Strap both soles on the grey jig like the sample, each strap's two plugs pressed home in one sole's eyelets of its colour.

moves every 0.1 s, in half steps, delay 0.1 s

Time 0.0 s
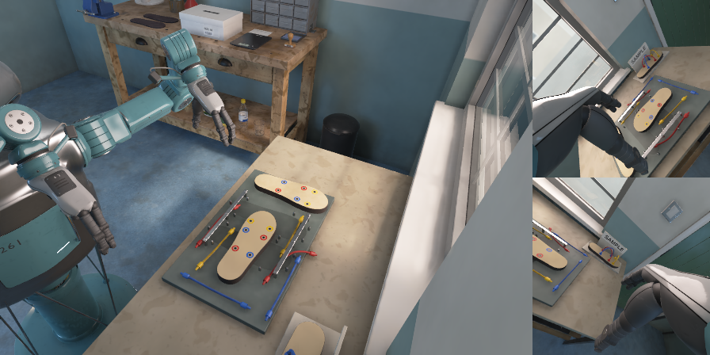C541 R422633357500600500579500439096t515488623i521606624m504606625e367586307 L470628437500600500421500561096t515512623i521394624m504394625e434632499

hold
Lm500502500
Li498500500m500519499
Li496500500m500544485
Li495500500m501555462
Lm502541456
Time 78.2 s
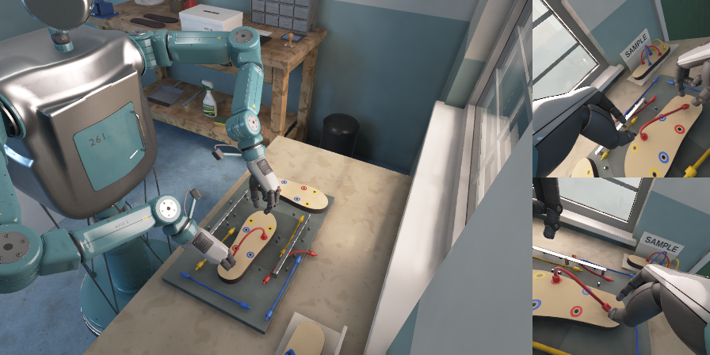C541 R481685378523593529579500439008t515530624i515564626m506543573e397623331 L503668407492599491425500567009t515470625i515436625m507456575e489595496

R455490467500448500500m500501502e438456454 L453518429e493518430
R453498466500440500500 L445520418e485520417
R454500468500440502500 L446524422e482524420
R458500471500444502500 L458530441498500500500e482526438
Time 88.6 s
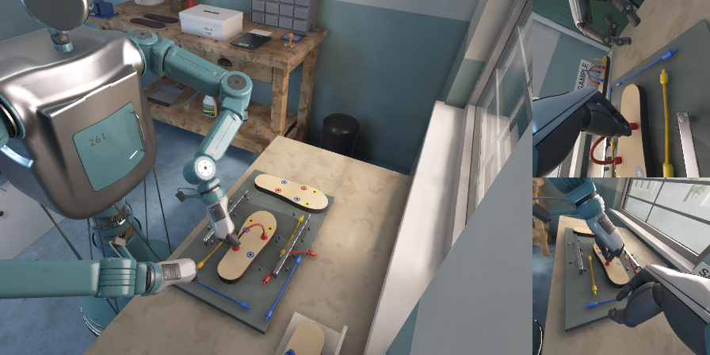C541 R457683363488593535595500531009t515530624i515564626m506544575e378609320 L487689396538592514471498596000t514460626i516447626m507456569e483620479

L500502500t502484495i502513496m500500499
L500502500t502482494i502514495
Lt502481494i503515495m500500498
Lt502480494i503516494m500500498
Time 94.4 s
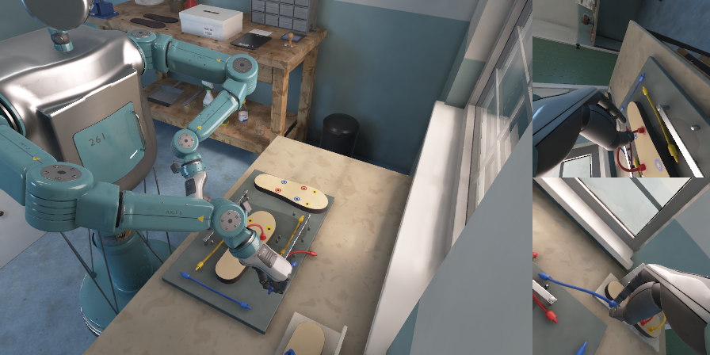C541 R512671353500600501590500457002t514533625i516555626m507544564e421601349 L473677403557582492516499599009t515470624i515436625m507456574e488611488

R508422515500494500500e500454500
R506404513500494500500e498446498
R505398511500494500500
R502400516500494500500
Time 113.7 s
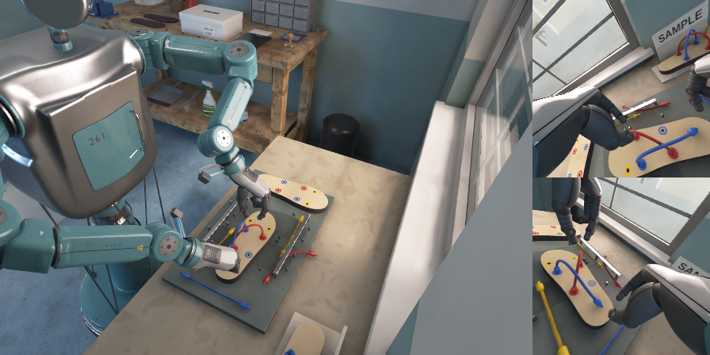C541 R481683369501595530600500497009t515530624i516564625m506543574e400601329 L497670401498599488402500521009t515471624i516436626m506456575e487600480

R475498445482464500500e480484488 L461514447
R473498449484464498500 L458516443
R472500455486466498500 L461524449
R479500462488470498500 L473534459
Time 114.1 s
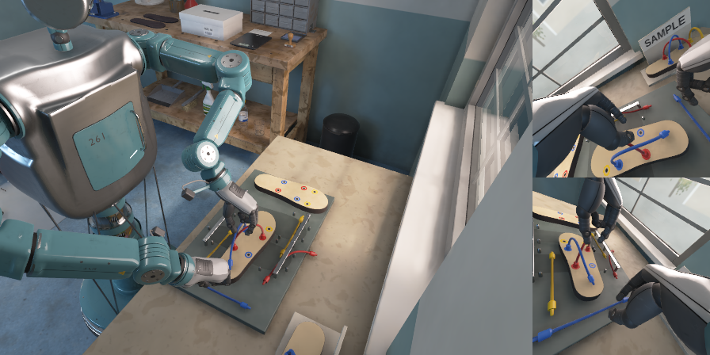C541 R476683358496598518598500522009t515530624i516564625m506543574e394602326 L489674389498599489402500521009t515471624i516436626m506456575e482603468

R487500475492480499500 L485536476
L493530489
L498518496
R498500500500498500500
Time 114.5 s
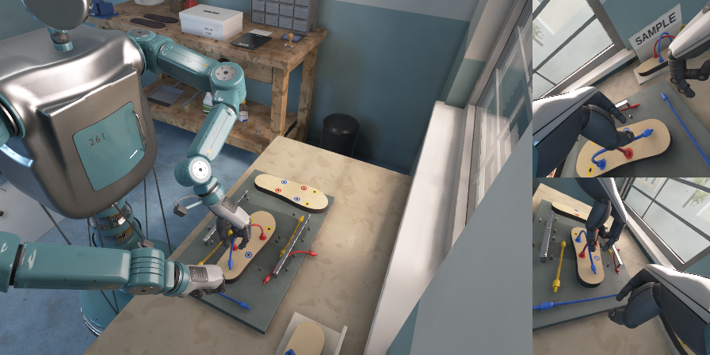C541 R474683354495599515595500530009t515530624i516564625m506543574e391604324 L487680386498599488402500520009t515471624i516436626m506456575e480608464

hold
R500502500
hold
L500502500500498500500
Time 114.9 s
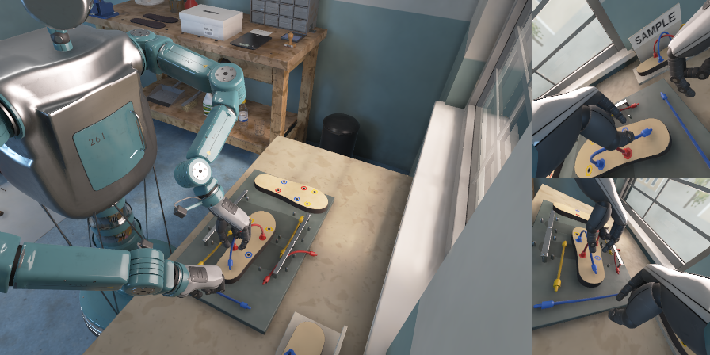C541 R474683354495599515595500531009t515530624i516564625m506543574e391604324 L487680386498599488402500521009t515471624i516436626m506456575e480608464

L494508499502488500500
L490518497506478499500
L485524496506472499500
L487528496506472499500e470538468
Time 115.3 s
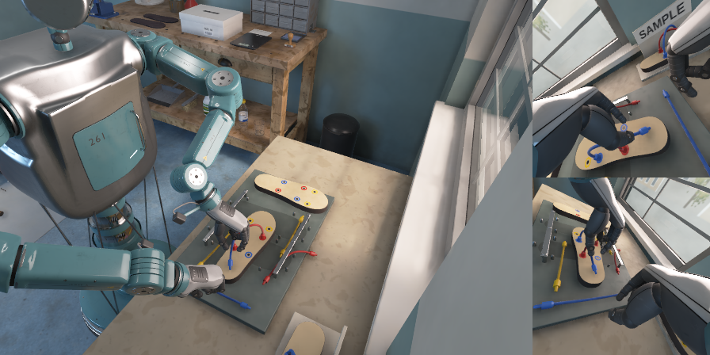C541 R474683354495599515595500531009t515530624i516564625m506543574e391604324 L486683386499600491400500507009t515471624i516436626m506456575e476611459

L492530497504480499500e475548481
L496532499e483546494
L500524498e490534501
L500514500500500500500e494522503
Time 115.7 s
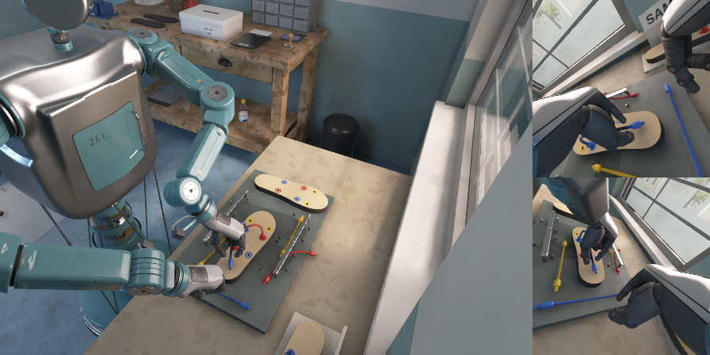C541 R474683354495599515595500531009t515530624i516564625m506543574e391604324 L485689385500600493400500499009t515471624i516436626m506456575e472619457

L500506500e496512502
hold
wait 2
L500502500t500495500i500505500
L500504500e498510502
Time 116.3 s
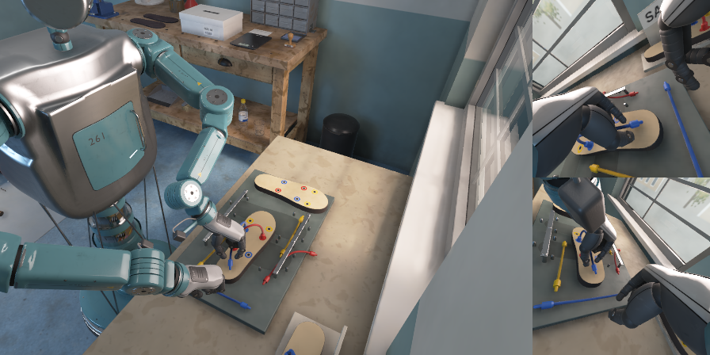C541 R474683354495599515595500531009t515530624i516564625m506543574e391604325 L485690385500600493400500498009t515471624i516436626m506456575e472621458

Lt500495500i500506500e498512502
Lt500496500i501506500
Lt500496500i501506500
Lt500496500i501506500
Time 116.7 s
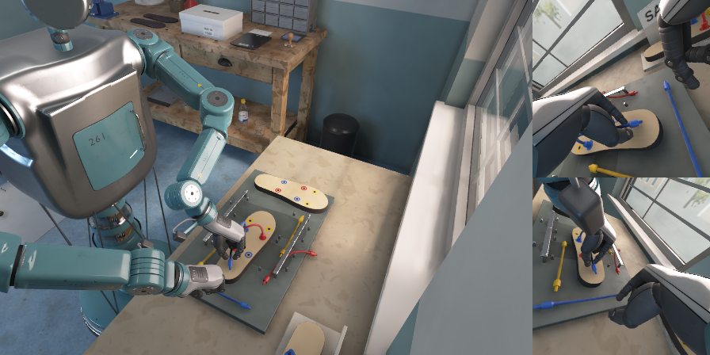C541 R474683354495599515595500531009t515530624i516564625m506543574e391604324 L485691385500600493400500498001t515465624i516442626m506456575e472623458

Lt500496500i501506499
Lt500495500i501507498
Lt500494500i501507498
Lt500497499i500503499
